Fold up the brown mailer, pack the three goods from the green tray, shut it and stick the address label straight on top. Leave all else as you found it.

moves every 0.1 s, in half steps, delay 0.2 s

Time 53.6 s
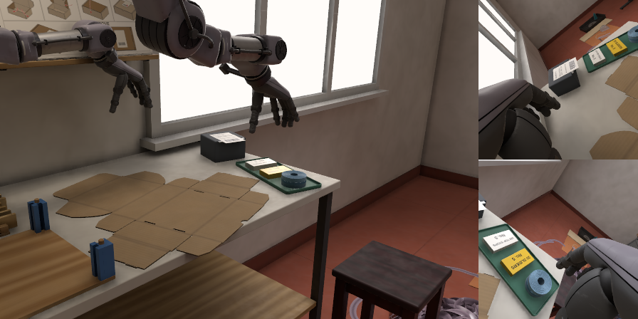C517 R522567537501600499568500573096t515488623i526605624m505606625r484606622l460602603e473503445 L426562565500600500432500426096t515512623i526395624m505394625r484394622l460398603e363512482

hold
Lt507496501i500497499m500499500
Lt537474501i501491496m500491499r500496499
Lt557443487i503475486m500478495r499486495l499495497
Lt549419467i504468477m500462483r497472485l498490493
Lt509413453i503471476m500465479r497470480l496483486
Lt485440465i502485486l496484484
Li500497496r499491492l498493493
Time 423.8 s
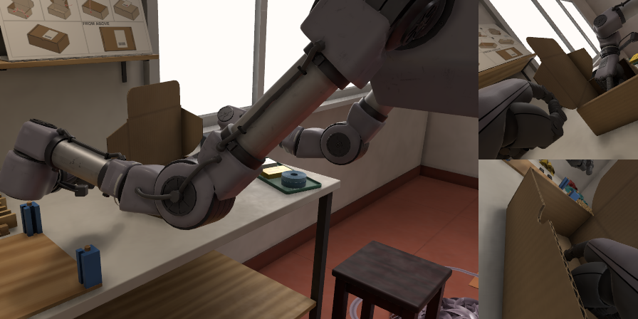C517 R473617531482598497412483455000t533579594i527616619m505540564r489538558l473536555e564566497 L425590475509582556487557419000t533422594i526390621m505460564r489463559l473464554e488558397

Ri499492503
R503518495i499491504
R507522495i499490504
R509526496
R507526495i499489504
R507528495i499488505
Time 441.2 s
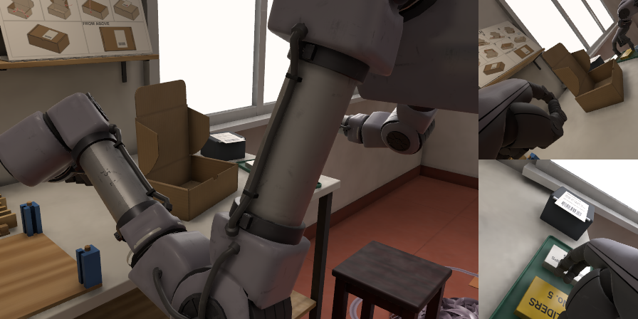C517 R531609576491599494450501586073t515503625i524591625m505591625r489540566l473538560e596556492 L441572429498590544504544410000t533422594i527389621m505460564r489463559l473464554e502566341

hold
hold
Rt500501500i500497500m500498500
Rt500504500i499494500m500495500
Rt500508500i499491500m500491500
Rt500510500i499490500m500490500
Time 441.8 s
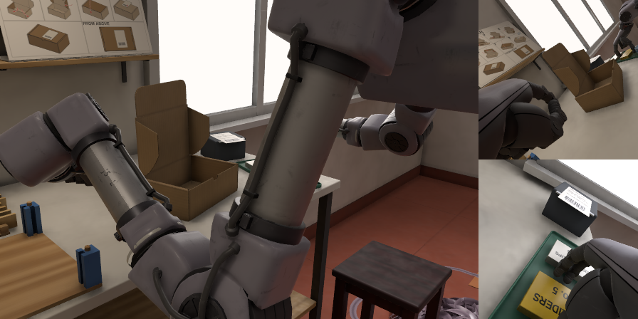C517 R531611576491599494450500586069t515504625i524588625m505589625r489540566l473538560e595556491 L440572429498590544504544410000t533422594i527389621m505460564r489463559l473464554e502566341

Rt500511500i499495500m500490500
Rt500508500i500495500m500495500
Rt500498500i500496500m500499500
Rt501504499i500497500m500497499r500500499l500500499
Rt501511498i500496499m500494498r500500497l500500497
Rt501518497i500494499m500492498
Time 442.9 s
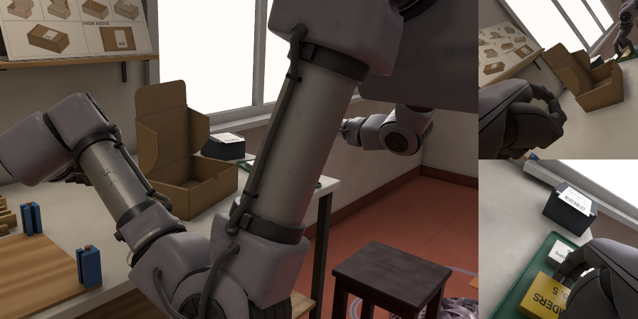C517 R531611576491599494450500586047t515515624i523577625m505577625r489540561l473538555e595556491 L440572429498590544504544410000t533422594i527389621m505460564r489463559l473464554e502566341

R500478500r500501497l500501498
R500458500
R502450500r500501498l500501498
R502452500
R500470500500500500500
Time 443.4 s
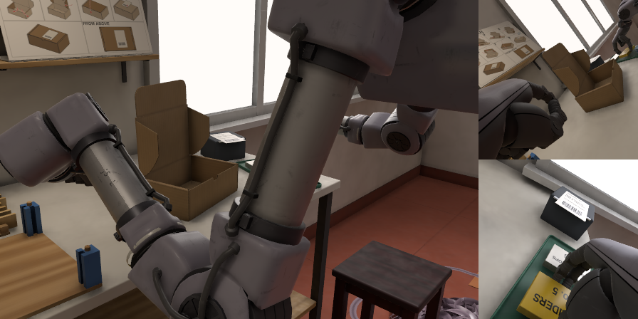C517 R531603576491599495450500586047t515515624i523577625m505577625r488541557l473539552e598555493 L440572429498590544504544410000t533422594i526389621m505460564r489463558l473464554e502566341

Rt501518498r500501499l500501499
hold
hold
hold
hold
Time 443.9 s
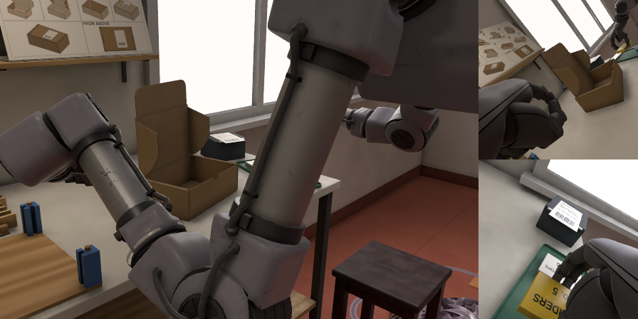C517 R531600576491599495450500586047t514515624i523577625m505577625r488542556l472540551e599555493 L440572429498590544504544410000t533422594i527389621m505460564r489463559l473464554e502566341

R500498502
hold
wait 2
R478488477500484498500
R455476451502470498500
R445470441502464498500
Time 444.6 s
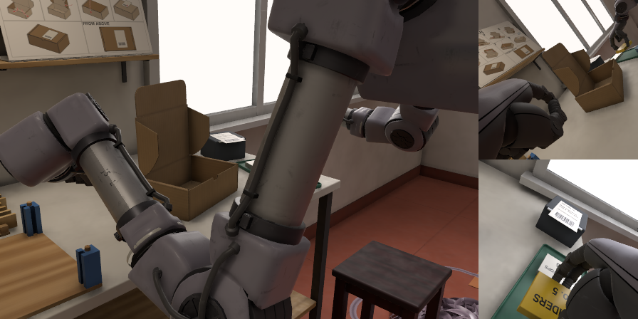C517 R531599576491599494449500586047t514515624i523577625m505577625r488542556l472540550e598555493 L441572429498590544504544410000t533422594i527389621m505460564r489463559l473464554e502566341

R449470442500464498500
R449468444500464498500
R449470444500466500500
R447470441500464500500
R447472441500466498500
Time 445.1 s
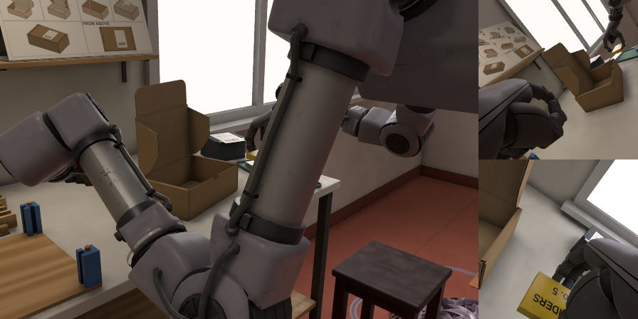C517 R516591558495600494421500562047t514515624i523577625m505577625r488542556l472540550e593558489 L440572429498590544504544410000t533422594i526389621m505460564r489463559l473464554e502566341

R451482444500480498500
R453492445
R457496445
R458496448
R458498450
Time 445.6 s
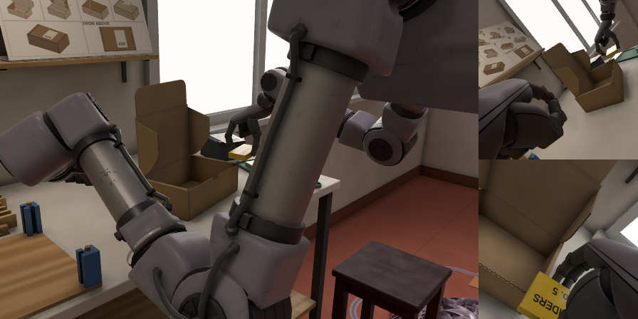C517 R504587544497600494413500548047t514515624i523577625m505577625r488542556l472540550e581562480 L440572429498590544504544410000t533422594i526389621m505460564r489463559l473464554e502566341

R455498451
R449500470
R446502494500498500500
R441502506
R443506508
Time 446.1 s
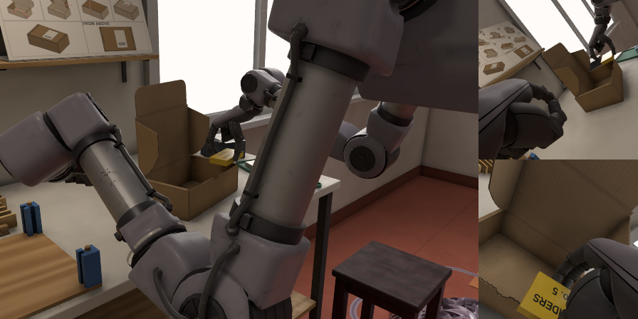C517 R491586533497600494413501548047t514515624i523577625m505577625r488542556l472540550e567562471 L441572429498590544504544410000t533422594i527389621m505460564r489463559l473464554e502566341

R443520510
R448538515
R467554511
R487568505
R498574502
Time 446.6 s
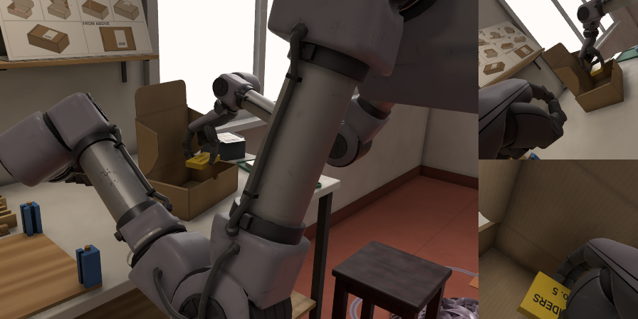C517 R476594536497600493412501548047t514515624i523577625m505577625r488542556l472540550e555557472 L440572429498590544504544410000t533422594i526389621m505460564r489463558l473464554e502566341

R500572500
R500554502
R500536500
R502516500
Rt502514498i500494499m500493499
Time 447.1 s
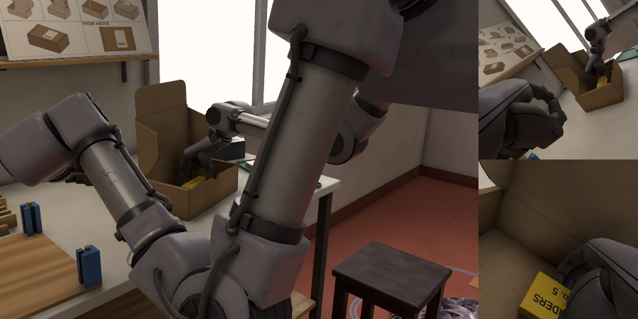C517 R475610536497600493412501548047t514515624i523577625m505577625r488542556l472540550e555557472 L440572429498590544504544410000t533422594i526389621m505460564r489463559l473464554e502566341

Rt501505500i500498500m500498500
Rt500499500i500501500m500500499
Rm500501500
Ri500501500
Rt500499500i500501500m500501500
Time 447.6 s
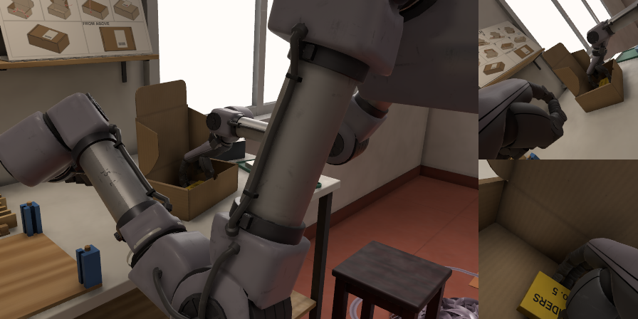C517 R475611536497600494412500548050t515513625i523578625m505578625r488542556l472540550e555557472 L440572429498590544504544410000t533422594i527389621m505460564r489463559l473464554e502566341

Rt500497500i500503500m500503500
Rt500494500i501506500m500506500r500499503l500499502
Rt500494500i501507500m500507500r500499505l500499504
Rt500496500r500499505l500499505
Rt500499500r500499506l500499505
Ri500501500m500501500r500499505l500499504
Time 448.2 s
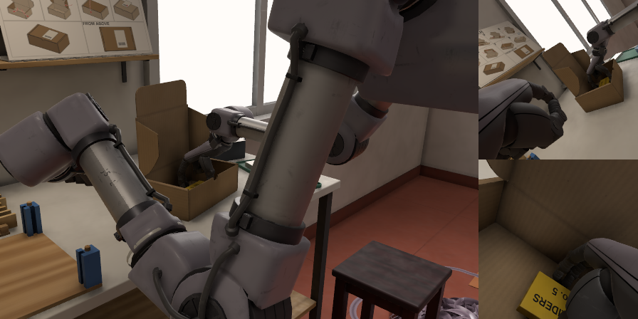C517 R475611536497600494412500548064t515507625i524586625m505586625r488541560l473539554e555557472 L440572429498590544504544410000t533422594i527389621m505460564r489463559l473464554e502566341

Rl500499503
Rr500500502l500499502
R500496500
R500478500
R500458500
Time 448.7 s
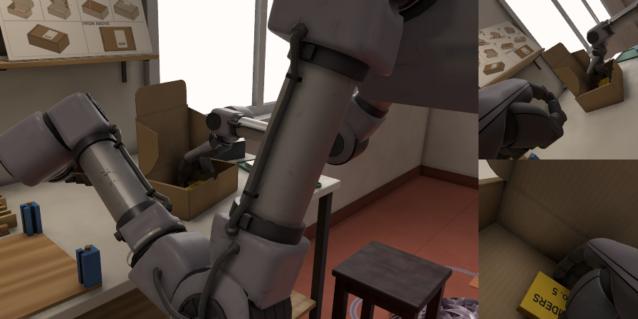C517 R475611536497600494412500548065t515507625i524586625m505586625r489540566l473537559e555557472 L440572429498590544504544410000t533422594i526389621m505460564r489463559l473464554e502566341

R502448498
R505444497
R513436495
R522432495
R517456496
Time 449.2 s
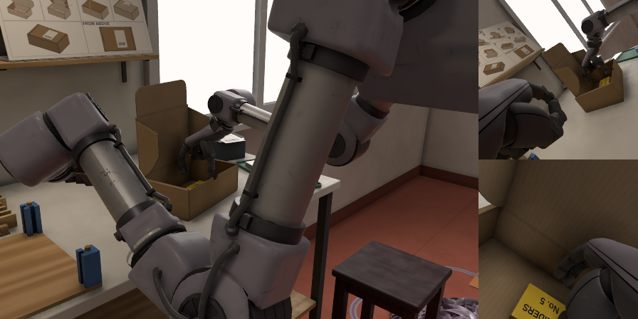C517 R477594535497600494412500548065t515507625i524586625m505587625r489540566l473537559e556558471 L440572429498590544504544410000t533422594i527389621m505460564r489463558l473464554e502566341

R506486499
hold
hold
R531492497
R561484491
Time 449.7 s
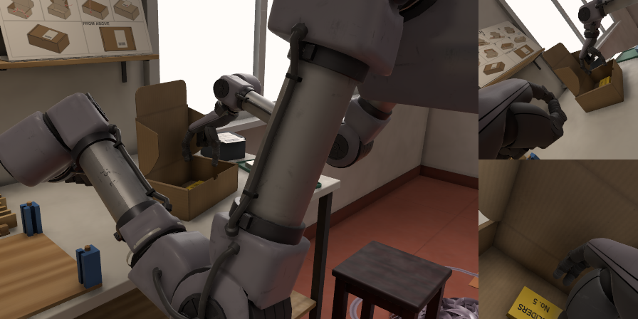C517 R479590535497600494412500548065t515507625i524586625m505587625r489540566l473537559e557558471 L440572429498590544504544410000t533422594i527389621m505460564r489463559l473464554e502566341

R574482488
R571482493
R560488517
R548498541
R543502555
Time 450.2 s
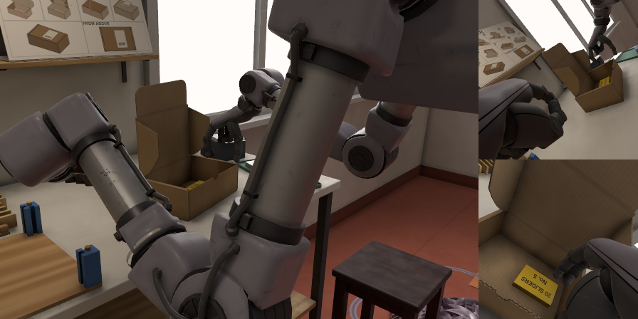C517 R498586536497600494412500548065t515507625i524587625m505587625r489540566l473537559e574563473 L441572429498590544504544410000t533422594i526389621m505460564r489463559l473464554e502566341

R543502555
R544502553
R543504556500504500500t500498500i500502500m500502500
R538506570500516502500t500496500i500504500m500504500
R533506585500528502500m500504500
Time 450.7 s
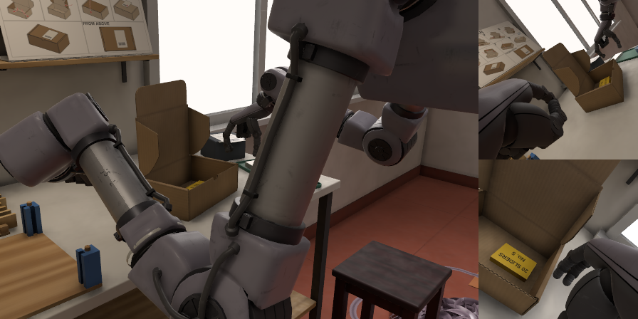C517 R508587550497600494413501549066t515506625i524587625m505587625r489540566l473537559e586559487 L441572429498590544504544410000t533422594i526389621m505460564r489463559l473464554e502566341

R531508593500534502500
R531508593500534502500
R533510593500536502500
R533508593500536502500
R531508591500536500500
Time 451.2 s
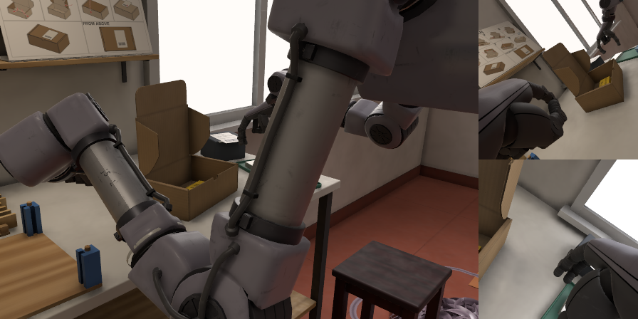C517 R518589577493600493433500575073t514503625i524590625m505591625r489540566l473537559e587552497 L441572429498590544504544410000t533422594i527389621m505460564r489463558l473464554e502566341

R530508586500534500500
R517506553502520500500
R506502518
hold
hold
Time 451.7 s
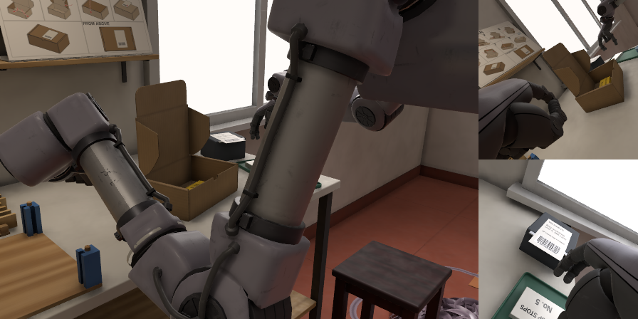C517 R523591592491599494449500586073t514503625i524590625m505591625r489540566l473537559e582546504 L440572429498590544504544410000t533422594i527389621m505460564r489463559l473464554e502566341

hold
hold
R495528505
R489554512
R487560513
